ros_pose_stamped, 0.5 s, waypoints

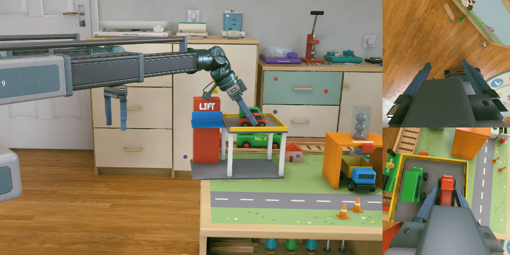R 929 -208 686, 43 -36 -83, -64 -77 0, 46. L 654 168 646, 0 0 -100, 0 -100 0, 80. Camera -105 -1014 1012, 66 70 -26, 73 -69 1
right_pose: {position: {x: 0.9293, y: -0.2077, z: 0.6865}, orientation: {x: 0.900, y: -0.323, z: 0.275, w: 0.101}}
right_gripper: {position: 0.0461}
left_pose: {position: {x: 0.6537, y: 0.1676, z: 0.6459}, orientation: {x: -1.000, y: 0.000, z: 0.001, w: 0.000}}
left_gripper: {position: 0.0800}

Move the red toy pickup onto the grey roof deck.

right_pose: {position: {x: 0.9284, y: -0.2077, z: 0.7085}, orientation: {x: 0.900, y: -0.323, z: 0.274, w: 0.099}}
left_pose: {position: {x: 0.6536, y: 0.1677, z: 0.6679}, orientation: {x: -1.000, y: 0.000, z: 0.001, w: 0.000}}
